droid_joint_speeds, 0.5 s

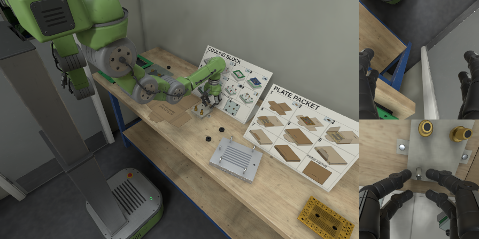R joints 0 26 19 50 142 116 42, 606 -195 45, 0 0 -100, -17 99 0, 20, tips 18 -18 147, 18 18 146, -18 18 146, -18 -18 147. L joints 80 -4 -2 122 67 -156 -58, 133 490 65, 0 0 -100, -70 71 0, 126, tips 18 74 147, 18 -74 147, -18 -74 147, -18 74 147. Torso joints 820. Base. Camera -157 -712 832, 49 50 -71, 71 -70 0

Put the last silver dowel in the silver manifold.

[0.00, 0.00, 0.00, 0.00, 0.00, 0.00, 0.00, 0.95, 0.000, 0.017, 0.000, 0.000, -0.016, 0.000, 0.000, -0.015, 0.000, 0.000, 0.019, 0.000, 0.00, 0.00, 0.00, 0.00, 0.00, 0.00, 0.00, 0.00, 0.000, 0.000, 0.000, 0.000, 0.000, 0.000, 0.000, 0.000, 0.000, 0.000, 0.000, 0.000, 0.000, 0.000, 0.000, 0.000]
